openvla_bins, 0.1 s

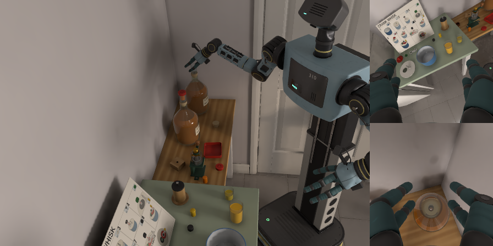R 40 -351 2031, -56 36 75, 47 -61 64, 61, tips 19 -39 131, 19 38 131, -19 38 131, -19 -38 131. L 406 193 1045, -69 41 59, 52 -28 80, 112, tips 19 66 131, 19 -66 131, -19 -66 131, -19 66 131. Base. Camera 1364, -11 -76 -64

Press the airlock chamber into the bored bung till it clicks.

128 123 123 128 128 128 141 128 128 128 128 128 128 128 128 128 128 128 128 128 128 128 128 128 128 255 128 128 128 128 128 128 128 128 128 128 128 128 128 128 128
